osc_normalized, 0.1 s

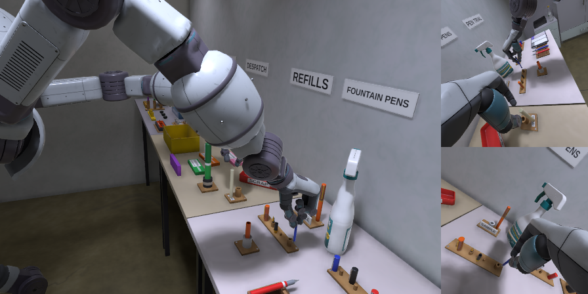R 638 -719 104, 8 -3 -100, 91 -41 9, 0, tips 21 47 153, 25 67 154, 9 54 81. L 706 -409 157, 0 0 -100, -7 100 0, 13, tips 21 -34 153, 23 -82 155, 8 -54 93. Camera 26 -1035 559, 66 66 -36, 72 -69 3

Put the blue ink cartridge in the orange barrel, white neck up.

[-0.058, 0.065, 0.079, 0.000, 0.000, 0.000, 1.00, 0.000, 0.000, 0.000, 0.000, 0.000, 0.000, 0.000, 0.000, 0.000, 0.000, 0.000, 0.000, 0.000, 0.000, 0.000, 0.77, 0.000, 0.000, 0.000, 0.000, 0.000, 0.000, 0.000, 0.000, 0.000]
